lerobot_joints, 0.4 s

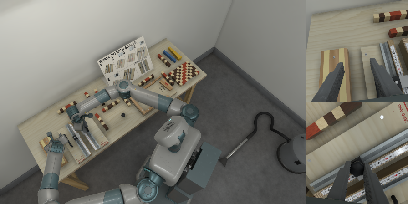R joints 89 -2 -92 64 -90 89 -145, 666 104 73, -1 0 -100, -52 85 0, 27. L joints 107 50 -117 104 -112 42 47, 755 270 132, 61 -22 -77, -33 -94 1, 56. Torso joints 696. Base. Camera 10 328 1472, 23 -42 -88, -85 -52 2
{"right_j1.pos": 89.2, "right_j2.pos": -2.1, "right_j3.pos": -91.5, "right_j4.pos": 64.1, "right_j5.pos": -89.9, "right_j6.pos": 88.5, "right_j7.pos": -145.4, "right_grip.pos": 21, "left_j1.pos": 106.9, "left_j2.pos": 50.2, "left_j3.pos": -117.3, "left_j4.pos": 103.5, "left_j5.pos": -111.9, "left_j6.pos": 41.6, "left_j7.pos": 47.0, "left_grip.pos": 44, "t1.pos": 696.3, "forward.pos": 0.0, "left.pos": 0.0, "turn_left.pos": 0.0}

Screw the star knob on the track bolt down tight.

{"right_j1.pos": 89.2, "right_j2.pos": -1.8, "right_j3.pos": -91.5, "right_j4.pos": 64.6, "right_j5.pos": -90.1, "right_j6.pos": 88.3, "right_j7.pos": -128.9, "right_grip.pos": 16, "left_j1.pos": 106.9, "left_j2.pos": 50.2, "left_j3.pos": -117.3, "left_j4.pos": 103.5, "left_j5.pos": -111.9, "left_j6.pos": 41.6, "left_j7.pos": 47.0, "left_grip.pos": 44, "t1.pos": 696.3, "forward.pos": 0.0, "left.pos": 0.0, "turn_left.pos": 0.0}
